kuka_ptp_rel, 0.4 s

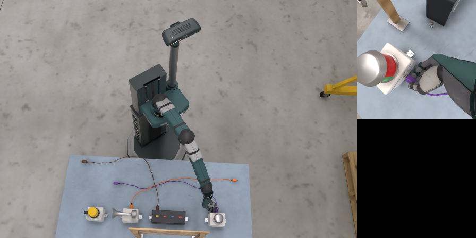R joints 5 66 66 21 125, 803 -42 886, 70 44 -56, -20 -64 -74, 10, tips 15 31 124, 24 57 125, 6 54 125. Torso joints 709. Base. Camera 878 -536 3116, -31 27 -91, 56 83 5

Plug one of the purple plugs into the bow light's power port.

PTP_REL {A1 0.26, A2 0.96, A3 -2.17, A4 1.24, A5 -0.23}
GRIP(0.0)
